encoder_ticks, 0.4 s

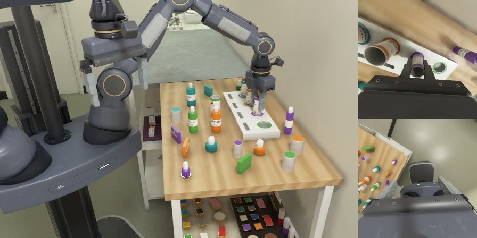R joints -48 30 1 74 -13 92 50, 373 56 310, 0 0 -100, 0 -100 0, 110. L joints 56 26 4 79 -16 59 27, 329 619 63, 0 0 -100, 96 -27 0, 29. Torso joints 503. Base. Camera 925 -224 564, -69 54 -48, 64 76 -5
1500,2386,2055,2885,1896,3095,2618,110,2690,2346,2095,2948,1868,2722,2359,29,503,0,0,2048

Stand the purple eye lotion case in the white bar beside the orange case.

1500,2386,2055,2885,1896,3096,2618,110,2690,2346,2094,2950,1868,2720,2360,42,503,0,0,2048
